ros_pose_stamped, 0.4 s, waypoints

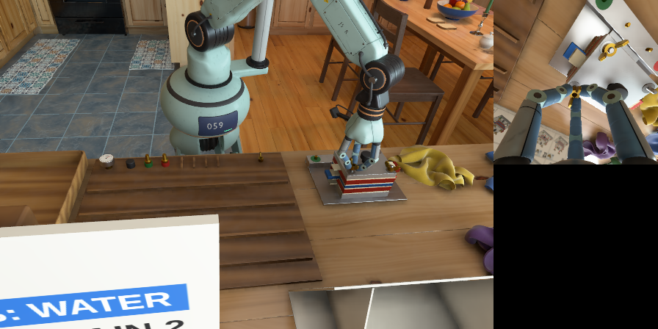R 509 224 127, 0 0 -100, 13 99 0, 11, tips 0 -15 147, 10 7 146, -12 7 146. Base. Camera 1040 -329 681, -70 32 -63, 38 92 5
pose: {position: {x: 0.5093, y: 0.2238, z: 0.1266}, orientation: {x: -0.067, y: -0.998, z: -0.002, w: 0.001}}
gripper: {position: 0.0115}
thumb: {thumb_x: 0.0000, thumb_y: -0.0145, thumb_z: 0.1471}
index: {index_x: 0.0103, index_y: 0.0067, index_z: 0.1464}
middle: {middle_x: -0.0124, middle_y: 0.0074, middle_z: 0.1465}
base: {forward: 0.0000, left: 0.0000, turn_left: 0.000}

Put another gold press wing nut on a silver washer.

pose: {position: {x: 0.5093, y: 0.2238, z: 0.1246}, orientation: {x: -0.067, y: -0.998, z: -0.002, w: 0.001}}
gripper: {position: 0.0001}
thumb: {thumb_x: 0.0000, thumb_y: -0.0042, thumb_z: 0.1421}
index: {index_x: 0.0037, index_y: 0.0027, index_z: 0.1429}
middle: {middle_x: -0.0003, middle_y: -0.0044, middle_z: 0.1385}
base: {forward: 0.0001, left: 0.0001, turn_left: 0.000}
